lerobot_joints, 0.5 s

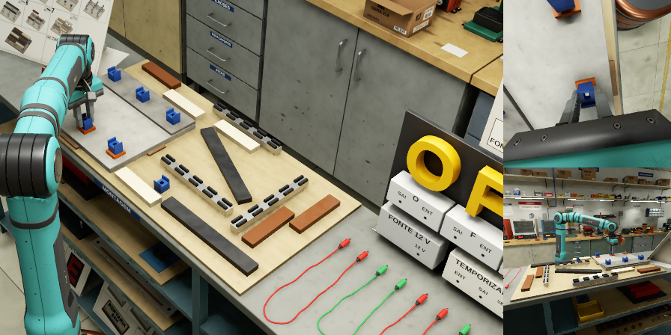R joints -52 0 103 0 76 -42, 424 470 922, 0 0 -100, -100 -8 0, 25. Camera -250 -962 2119, 51 55 -66, 77 -64 5
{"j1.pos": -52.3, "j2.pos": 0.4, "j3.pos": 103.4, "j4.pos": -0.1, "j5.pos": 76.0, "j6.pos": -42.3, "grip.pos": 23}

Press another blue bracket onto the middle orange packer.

{"j1.pos": -52.3, "j2.pos": 0.2, "j3.pos": 103.1, "j4.pos": 0.0, "j5.pos": 76.6, "j6.pos": -42.4, "grip.pos": 37}
